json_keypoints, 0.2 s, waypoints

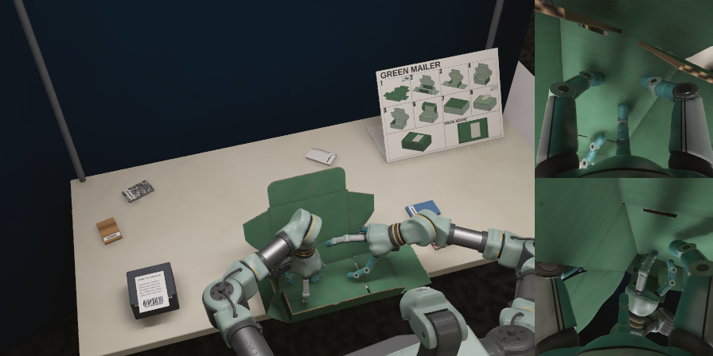R 571 -115 70, 43 74 -52, -83 55 10, 115, tips 0 -55 147, 63 39 146, -58 33 147. L 537 15 17, -1 1 -100, 73 68 0, 56, tips 0 35 146, 34 -18 147, -28 -18 146. Base. Camera -369 395 1409, 67 -22 -70, -35 -94 -4
{"right": {"points": [518.9, -204.1, 132.1, 626.6, -152.8, 63.6, 515.3, -78.1, 76.9], "thumb": [0.0, -55.4, 146.6], "index": [62.6, 39.4, 145.8], "middle": [-57.7, 33.3, 147.2]}, "left": {"points": [538.4, 14.1, 137.3, 564.6, 41.4, 17.3, 509.4, -10.5, 17.3], "thumb": [0.0, 35.3, 146.4], "index": [34.2, -18.4, 146.7], "middle": [-28.1, -18.3, 145.8]}, "base": [0.0, 0.0, 0.000]}

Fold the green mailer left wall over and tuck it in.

{"right": {"points": [514.0, -203.1, 134.5, 624.2, -153.4, 65.9, 507.6, -76.5, 77.6], "thumb": [0.0, -69.4, 142.4], "index": [59.6, 34.4, 146.8], "middle": [-55.7, 32.3, 147.2]}, "left": {"points": [534.9, 13.3, 120.7, 560.9, 45.8, 1.0, 501.2, -9.8, 0.7], "thumb": [0.0, 36.4, 146.8], "index": [35.0, -20.9, 147.7], "middle": [-26.1, -29.2, 148.8]}, "base": [0.3, -0.1, 0.000]}
